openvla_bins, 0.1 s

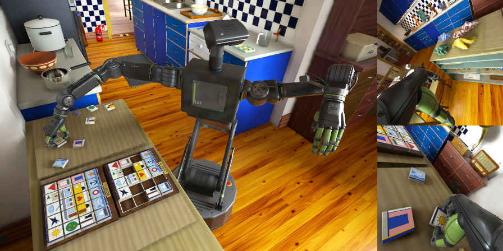R -644 87 1133, -4 78 62, -54 51 -67, 26, tips 16 19 107, 16 76 108, 7 43 67, -10 40 59, -21 40 54. L 431 46 775, -4 78 62, 32 -58 75, 96, tips 15 12 123, 21 -106 124, 4 -106 125, -13 -107 122, -28 -104 102. Base. Camera 813, 4 -78 -62

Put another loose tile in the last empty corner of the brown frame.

129 125 125 128 128 128 29 128 128 128 128 128 128 128 128 128 128 128 128 128 128 128 128 128 128 128 128 128 255 128 128 128 128 128 128 128 128 128 128 128 128 128 128 128 128 128 128
